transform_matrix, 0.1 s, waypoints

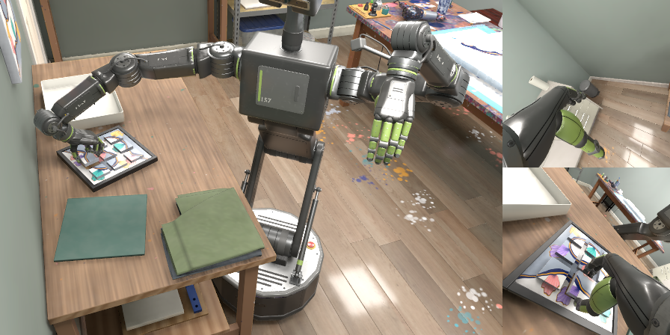R 318 -613 845, 0 -1 -100, -88 48 0, 48, tips 15 15 124, 24 78 125, 6 78 125, -10 43 56, -22 42 51. L 498 297 1295, 0 0 -100, -100 0 0, 96, tips 15 12 123, 21 -106 124, 4 -106 125, -13 -107 122, -28 -104 102. Base. Camera 1339 241 1871, -74 -19 -65, -30 95 6
right matrix: -0.484 -0.875 0.000 0.318 -0.875 0.484 -0.008 -0.613 0.007 -0.004 -1.000 0.845; gripper: 0.048; thumb: 0.015 0.015 0.124; index: 0.024 0.078 0.125; middle: 0.006 0.078 0.125; ring: -0.010 0.043 0.056; little: -0.022 0.042 0.051
left matrix: 0.001 -1.000 -0.002 0.498 -1.000 -0.001 0.000 0.297 0.000 0.002 -1.000 1.295; gripper: 0.096; thumb: 0.015 0.012 0.123; index: 0.021 -0.106 0.124; middle: 0.004 -0.106 0.125; ring: -0.013 -0.107 0.122; little: -0.028 -0.104 0.102
base: 0.000 0.000 0.000

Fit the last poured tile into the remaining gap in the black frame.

right matrix: -0.469 -0.882 0.034 0.318 -0.883 0.468 -0.039 -0.612 0.018 -0.048 -0.999 0.837; gripper: 0.034; thumb: 0.015 0.024 0.123; index: 0.023 0.075 0.125; middle: 0.006 0.074 0.125; ring: -0.010 0.043 0.057
left matrix: 0.000 -1.000 -0.001 0.498 -1.000 0.000 -0.001 0.297 0.001 0.001 -1.000 1.294
